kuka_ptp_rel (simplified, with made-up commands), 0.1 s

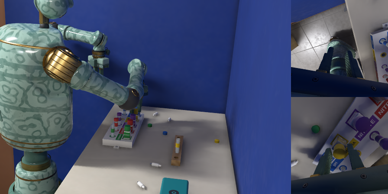R joints 62 1 -59 75 98 -133 -173, 488 8 82, 0 0 -100, -98 -19 0, 35. L joints 97 60 -94 121 124 -107 -65, 399 262 176, 0 1 -100, 35 -94 -1, 28. Torso joints 373. Base. Camera -371 -1536 731, 48 82 -31, 87 -49 5

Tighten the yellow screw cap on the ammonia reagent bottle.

; hold
